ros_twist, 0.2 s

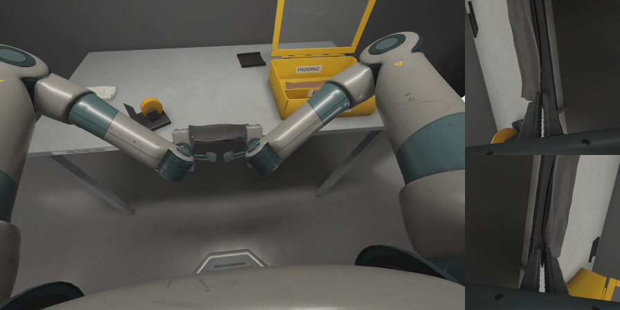R 581 -109 858, 80 0 -60, 60 0 80, 8. L 583 107 860, 80 0 -60, -60 0 -80, 5. Base. Head -6 54. Camera 126 -7 1387, 58 -6 -81, -10 -100 0

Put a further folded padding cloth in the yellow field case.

right_twist: {linear: {x: -0.007, y: 0.002, z: 0.011}, angular: {x: 0.00, y: 0.00, z: 0.00}}
right_gripper: {position: 0.008}
left_twist: {linear: {x: -0.003, y: 0.000, z: 0.005}, angular: {x: 0.00, y: 0.00, z: 0.00}}
left_gripper: {position: 0.006}
cmd_vel: {linear: {x: 0.000, y: 0.000}, angular: {z: 0.00}}
head: {pan: 0.00, tilt: 0.00}
